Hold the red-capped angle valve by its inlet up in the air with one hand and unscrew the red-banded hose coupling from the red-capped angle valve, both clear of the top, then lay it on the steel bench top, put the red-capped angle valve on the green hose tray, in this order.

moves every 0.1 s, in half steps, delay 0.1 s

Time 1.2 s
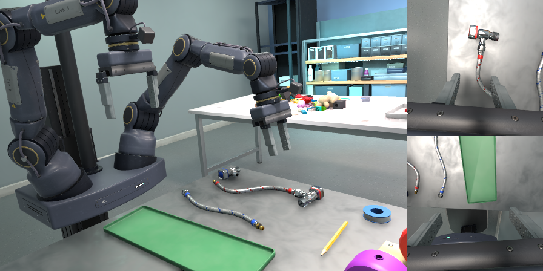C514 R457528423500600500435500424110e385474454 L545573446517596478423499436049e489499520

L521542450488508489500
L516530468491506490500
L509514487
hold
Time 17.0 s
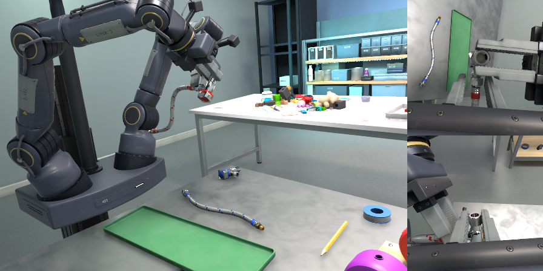C514 R505517453546571553576500435020e403483446 L493523452483566427454429446031e469478565

L498500501503500497500
R496498501500500500500
hold
hold
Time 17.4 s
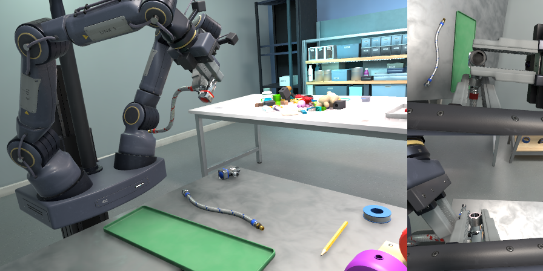C514 R505517453546572553576500435020e404483447 L493523452484568428453430445019e469478565

hold
R496496499505500496500 L497498503495500506500
R495494497514500490500 L496498501489500512500
R492490494525500480500 L496496501477500521500
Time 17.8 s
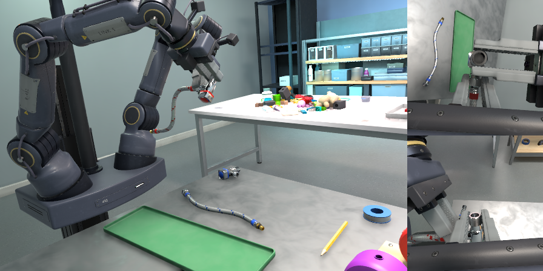C514 R505517453548568556576500435020e402483445 L493523452481564425456427448019e469478566

R491486490535500471500e465500464 L496496501465500529500
R488486489545498462500e462506455 L496494501455500538500
R486486487552498456500 L497494503448500544500
R485488485554500455500 L496494501445500547500e567552531
